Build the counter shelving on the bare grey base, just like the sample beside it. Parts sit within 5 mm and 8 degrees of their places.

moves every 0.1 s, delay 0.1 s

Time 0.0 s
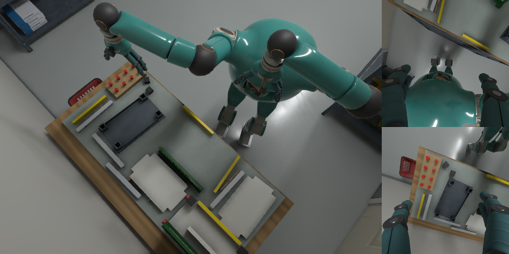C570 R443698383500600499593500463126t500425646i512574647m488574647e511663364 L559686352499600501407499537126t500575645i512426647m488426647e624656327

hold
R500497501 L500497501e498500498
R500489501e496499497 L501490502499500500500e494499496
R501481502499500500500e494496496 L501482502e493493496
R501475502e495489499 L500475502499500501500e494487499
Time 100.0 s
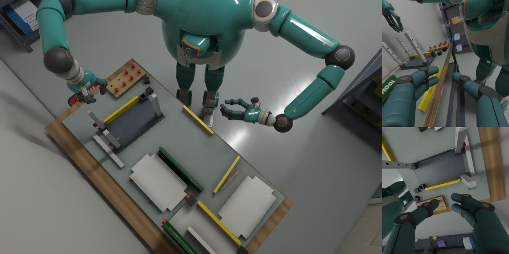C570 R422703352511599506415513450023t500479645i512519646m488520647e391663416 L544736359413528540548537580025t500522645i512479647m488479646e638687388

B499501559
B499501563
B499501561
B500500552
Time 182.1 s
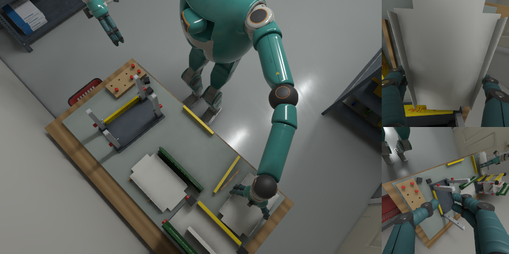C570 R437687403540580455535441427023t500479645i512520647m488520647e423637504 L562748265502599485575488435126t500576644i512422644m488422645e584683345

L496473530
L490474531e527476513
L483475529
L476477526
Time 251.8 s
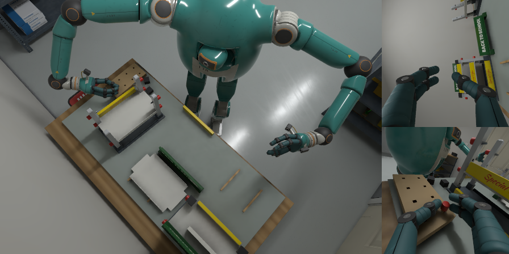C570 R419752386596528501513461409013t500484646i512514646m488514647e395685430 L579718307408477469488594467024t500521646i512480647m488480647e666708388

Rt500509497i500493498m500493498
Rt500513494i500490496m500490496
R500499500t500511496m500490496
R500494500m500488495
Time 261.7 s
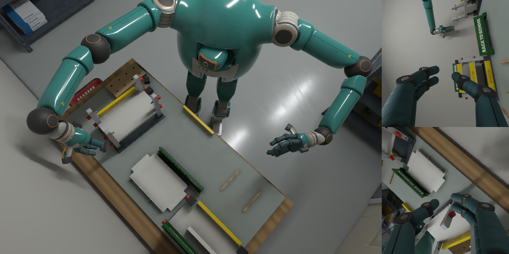C570 R429706300523597490403522496023t500479645i512519646m488520647e429669377 L579718307408477469488594467024t500521646i512480647m488480647e666708388

R536508462491481527500
R535515462491480527500
R531522463491481527500
R528527464491481526500
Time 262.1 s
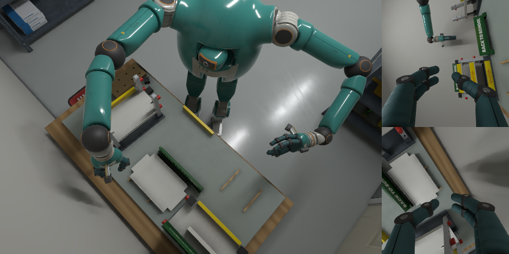C570 R443712283487597479407480468023t500479645i512519646m488520647e442668369 L579718307408477469488594467024t500521646i512480647m488480647e666708388

R526532466491481526500
R523535469491481526500
R518535474492483523500
R513532481493486519500
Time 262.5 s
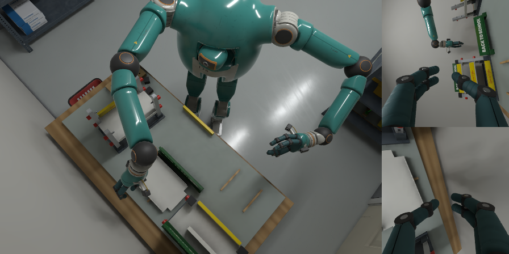C570 R452726269460583461434444450023t500479645i512519646m488520647e452675364 L579718307408477469488594467024t500521646i512480647m488480647e666708388

R508526489495490514500
R504520495497494508500
R501511498498497503500
hold
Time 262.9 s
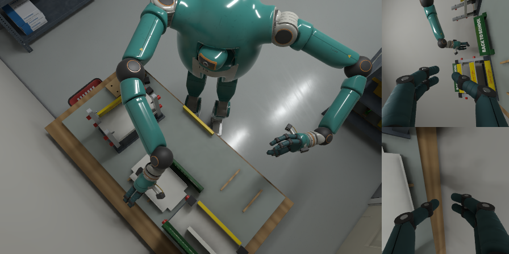C570 R454735266453574452448433447023t500479645i512519646m488520647e453679362 L579718307408477469488594467024t500521646i512480647m488480647e666708388

R499500500500500500500
hold
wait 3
Rt500492500i500509501m500508500
Rt500483500i500518501m500517500
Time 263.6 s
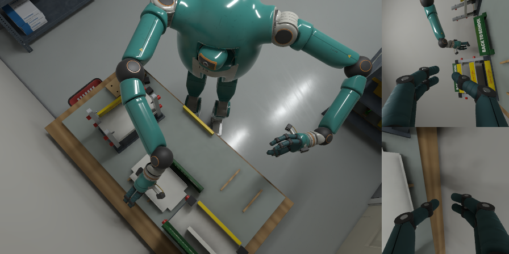C570 R454735266453574452448433447023t500479645i512519646m488520647e453679362 L579718307408477469488594467024t500521646i512480647m488480647e666708388

Rt500477500i500524500m500524500
Rt500474500i500527500m500526500
Rt500473500i500527500m500527500
Rt500478500i500522500m500525499
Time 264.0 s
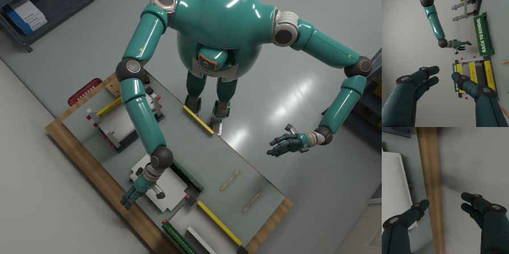C570 R454735266453574452448433447078t500452646i512547647m488547648e453679362 L579718307408477469488594467024t500521646i512480647m488480647e666708388

Rt500486500i500517499
Rt500491499i500509499
Rt500494499
hold
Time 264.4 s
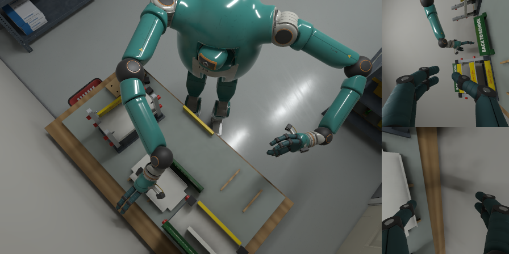C570 R454735266453574452448433447118t500432646i512567647m488567647e453679362 L579718307408477469488594467024t500521646i512480647m488480647e666708388

Rt500499500
hold
R500504500
R500509500
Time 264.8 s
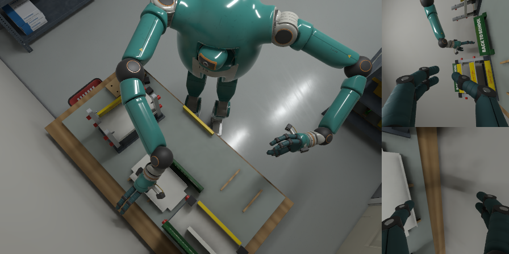C570 R454735266453574452448433447120t500430645i512567647m488567647e453679362 L579718307408477469488594467024t500521646i512480647m488480647e666708388

R500514501500500499500
R500516501
R500515501
R501514500
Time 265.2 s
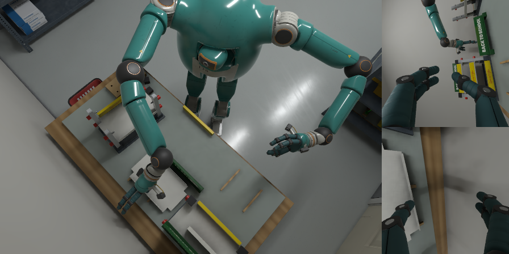C570 R454741266454575452448433447120t500430646i512567647m488567647e453683362 L579718307408477469488594467024t500521646i512480647m488480647e666708388

R500511500
R499507500
R498503498
R497502496
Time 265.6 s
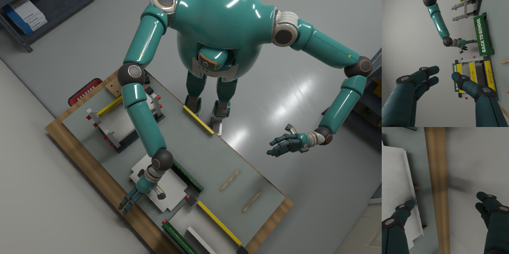C570 R454745266454575452448433447120t500431646i512567647m488567647e453684362 L579718307408477469488594467024t500521646i512480647m488480647e666708388

R496501495
R494501494
R494501494t500501500
R494501495t500503501
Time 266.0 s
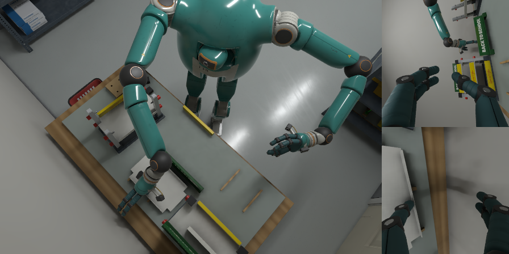C570 R452745264454575452447434446122t500428645i512567647m488567647e455686361 L579718307408477469488594467024t500521646i512480647m488480647e666708388

R496500497
R498497499t500505502
R499491499t500505501
R499486499t500505501
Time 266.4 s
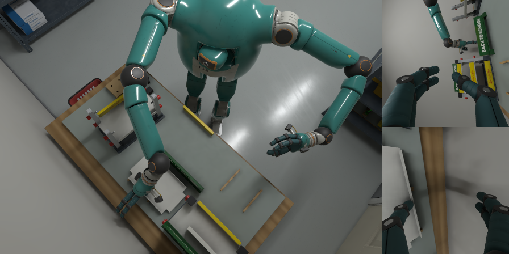C570 R451744264454575452447434446121t500429645i512567647m488567647e455685361 L579718307408477469488594467024t500521646i512480647m488480647e666708388

R500484500
R500484500t500500501
R500486500t500498500
R500490500
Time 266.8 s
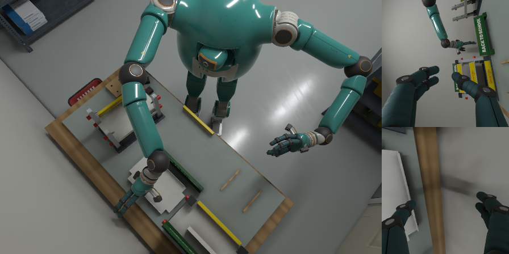C570 R451737263454575452448433447118t500432646i512567647m488567647e454682362 L579718307408477469488594467024t500521646i512480647m488480647e666708388

R500495500
hold
hold
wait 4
R500491500
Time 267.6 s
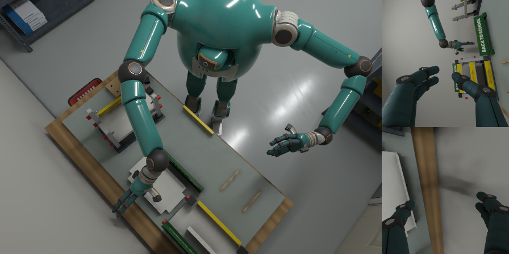C570 R451735263454575452448433447119t500431646i512567647m488567647e454681362 L579718307408477469488594467024t500521646i512480647m488480647e666708388

R500480500
R500468500
R499462501
R499456500
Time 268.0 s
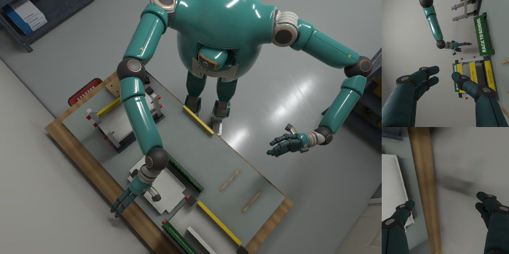C570 R451725263454575452448433447119t500431646i512567647m488567647e454675363 L579718307408477469488594467024t500521646i512480647m488480647e666708388

R499455500
R500458500
R500465500
R500474500
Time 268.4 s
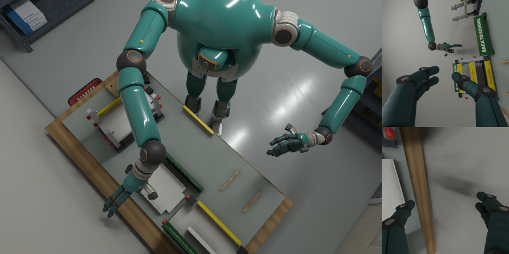C570 R451706264454575452448434447119t500431646i512567647m488567647e457667364 L579718307408477469488594467024t500521646i512480647m488480647e666708388

R500482499
R499491500
hold
hold
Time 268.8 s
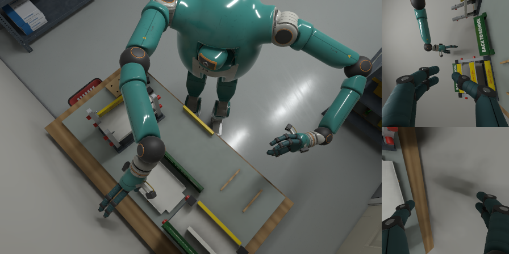C570 R451700264454575452448434447119t500431646i512567647m488567647e459666364 L579718307408477469488594467024t500521646i512480647m488480647e666708388

hold
Rt500498499i500503499m500503499
Rt500489495i500512496m500512496
Rt500478488i500523490m500523490
Rt500472483i500529485m500528485
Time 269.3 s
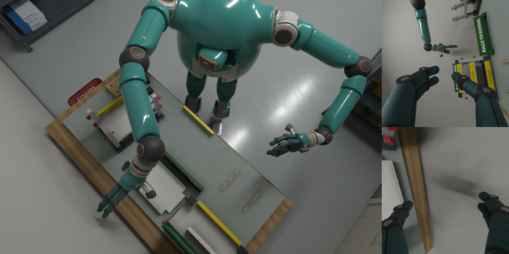C570 R451700264454575452448433447126t500420641i512579643m488579643e459666364 L579718307408477469488594467024t500521646i512480647m488480647e666708388

Rt500479486i500523486m500523486
Rt500488491
Rt500495495
Ri500502498
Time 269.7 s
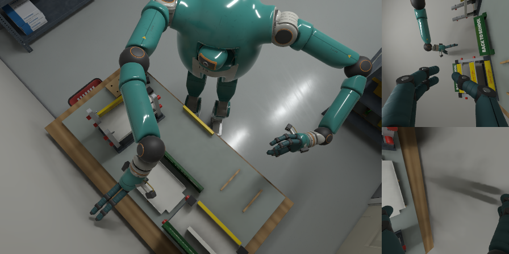C570 R451700264454575452448433447126t500399627i512601630m488601629e459666364 L579718307408477469488594467024t500521646i512480647m488480647e666708388

Rt500499499
R501494501t500508507i500491505m500490505
R503483503t500512510i500487508m500487508
R505474505501500499500t500512510i500487508m500487508
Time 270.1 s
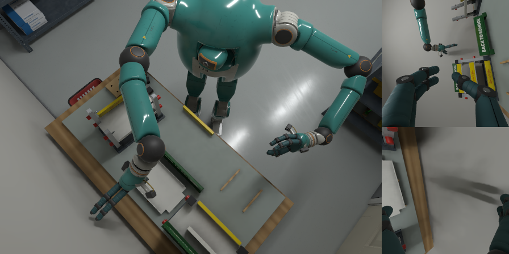C570 R451697264454575452448433447126t500405632i512594634m488593634e459664364 L579718307408477469488594467024t500521646i512480647m488480647e666708388

R506473506503500497500t500502502i500499500m500499501
R507474506504500496500t500503502i500497502m500496503
R506474506504500496500t500503502i500497502
R512479512506500494500t500504504i500495504m500495504
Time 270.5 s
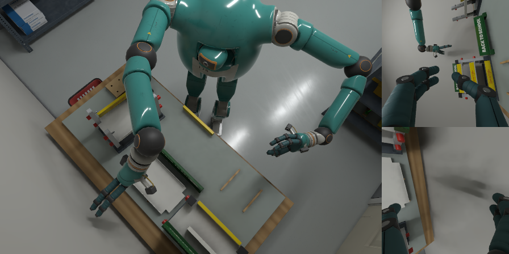C570 R454685267458579455444439444126t500411636i512589637m488588638e469660364 L579718307408477469488594467024t500521646i512480647m488480647e666708388

R520488522508500492500i500496503
R523507524510500490500t500503501m500496502
R519533521511500489500m500499500
R515554516511500489500t500501500
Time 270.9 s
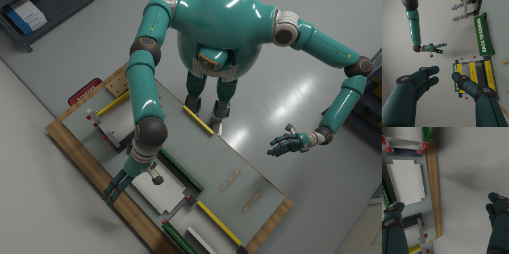C570 R463689276471590467437456436126t500415639i512585640m488584641e465659365 L579718308408477469488594467024t500521646i512480647m488480647e666708388

R511559511511500490500
R509559509511500489500
R508560508511500489500
R506559506510499489500
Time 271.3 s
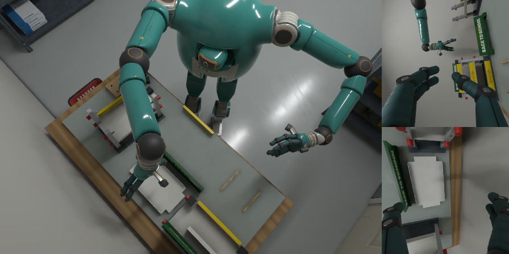C570 R468715281485597482432477431126t500414639i512585640m488585640e458670363 L579718307408477469488594467024t500521646i512480647m488480647e666708388

R505560504510499490500
R504551503509500491500
R503534502506500494500
R501521502504500497500
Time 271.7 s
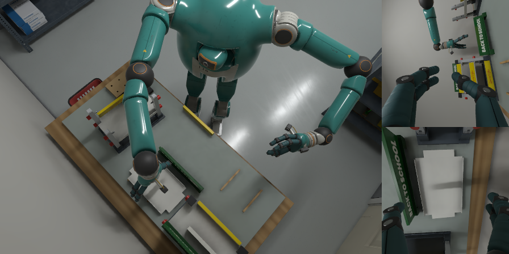C570 R470736282498600495430495428126t500415639i512585640m488585640e462682360 L579718307408477469488594467024t500521646i512480647m488480647e666708388

R501517501503500497500
R501517500502500497500e532514497
R501518501502500498500
R502520502e501511500
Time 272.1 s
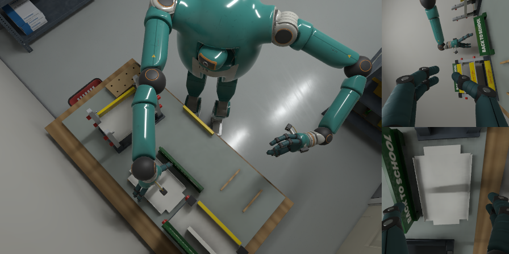C570 R471744283503600498430501428126t500415639i512585640m488585640e472688359 L579718307408477469488594467024t500521646i512480647m488480647e666708388

R499516500
R499506499
hold
hold
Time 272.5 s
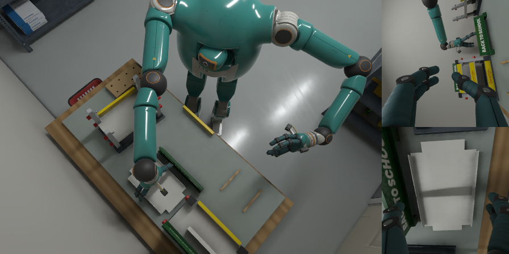C570 R471748283502600499430501428126t500415639i512585640m488585640e471690359 L579718307408477469488594467024t500521646i512480647m488480647e666708388

hold
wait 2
R500499500
R500491500
R500481500
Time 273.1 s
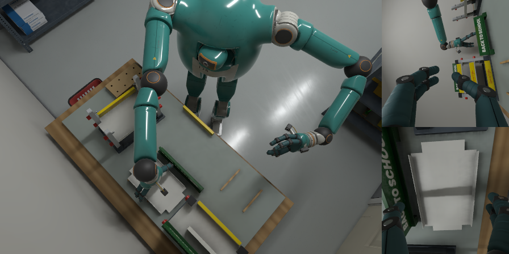C570 R471746283502600499430501428126t500415639i512585640m488585640e471689359 L579718307408477469488594467024t500521646i512480647m488480647e666708388

R499469499499500499500
R498465499498500498500e485480502
R498483500497500497500
R498507501497500497500
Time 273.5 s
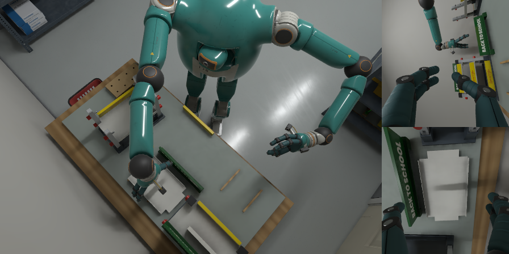C570 R470735283504600496430500428126t500415639i512585640m488585640e464682360 L579718307408477469488594467024t500521646i512480647m488480647e666708388

R499525502498500497500
R501529502498500497500
R501526502
R500518501499500499500
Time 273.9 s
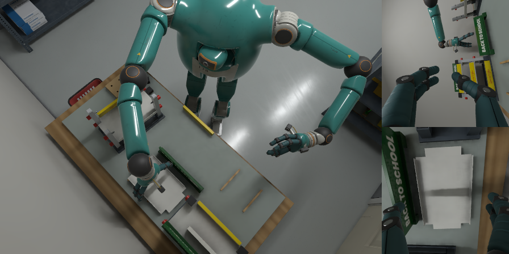C570 R470746284508599493430501428126t500415639i512585640m488585640e454688362 L579718307408477469488594467024t500521646i512480647m488480647e666708388

R500509500
hold
hold
R500500500
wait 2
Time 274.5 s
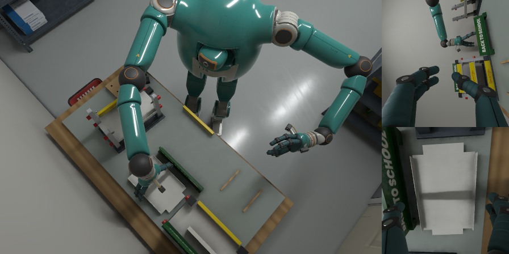C570 R470748283508599493430500428126t500415639i512585640m488585640e453689362 L579718307408477469488594467024t500521646i512480647m488480647e666708388

hold
R500504500
R500509500
R500514500
R500515499
